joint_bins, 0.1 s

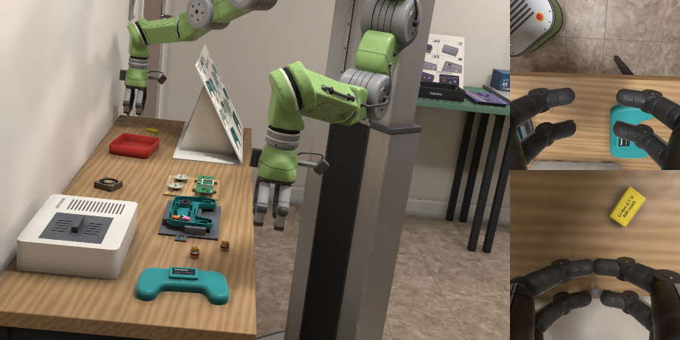R joints 80 21 31 25 155 90 20, 174 -699 842, 2 -2 -100, 59 80 0, 0, tips 18 -7 130, 18 5 130, -18 12 131, -18 -11 132. L joints 20 -10 24 90 137 129 -11, 428 305 905, 5 -4 -100, 58 81 0, 38, tips 18 27 131, 18 -27 130, -18 -27 130, -18 27 130. Torso joints 846. Base. Camera 1200 1224 1380, -59 -75 -30, -80 59 11

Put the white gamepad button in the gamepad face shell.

125 109 149 138 120 145 124 0 128 128 128 128 128 128 128 128 128 128 128 128 128 128 128 128 128 128 128 76 128 128 128 128 128 128 128 128 128 128 128 128 128 128 128 128
